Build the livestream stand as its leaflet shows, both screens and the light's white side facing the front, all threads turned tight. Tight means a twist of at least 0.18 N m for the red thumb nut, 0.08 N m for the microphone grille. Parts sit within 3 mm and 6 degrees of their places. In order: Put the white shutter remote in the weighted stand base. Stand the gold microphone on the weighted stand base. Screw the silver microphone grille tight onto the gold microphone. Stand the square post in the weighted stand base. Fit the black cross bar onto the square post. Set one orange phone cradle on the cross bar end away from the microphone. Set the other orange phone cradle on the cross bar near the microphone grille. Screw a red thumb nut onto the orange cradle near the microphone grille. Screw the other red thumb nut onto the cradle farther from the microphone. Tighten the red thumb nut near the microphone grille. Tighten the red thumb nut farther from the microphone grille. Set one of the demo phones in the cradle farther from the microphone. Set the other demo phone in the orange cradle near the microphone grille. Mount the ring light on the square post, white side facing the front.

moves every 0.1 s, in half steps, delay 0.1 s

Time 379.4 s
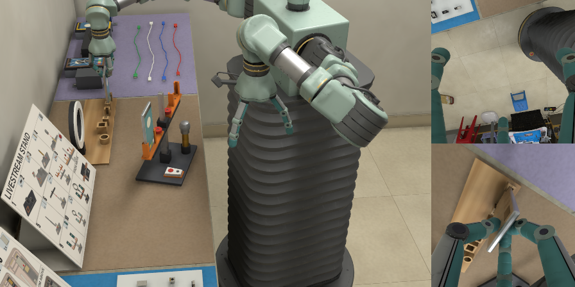C536 R397754718500600500600501508003t500488645i505507643m495506643e460681749 L521692540500600500466500594142t500582647i571459647m429459647e573663504

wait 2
R503492500
R503486500
R503482500
R503478500
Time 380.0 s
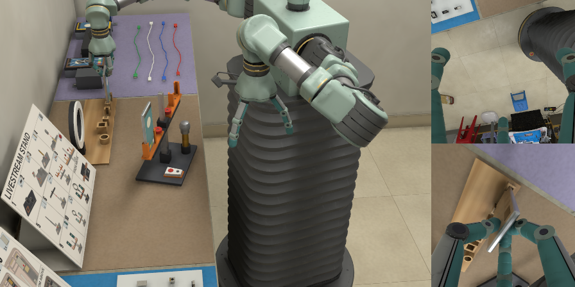C536 R397752718499600500600501508003t500488645i505507643m495506643e460680749 L521692540500600500466500594142t500582647i571459647m429459647e573663504

R503476500
R502470499
R502470499
R503470500
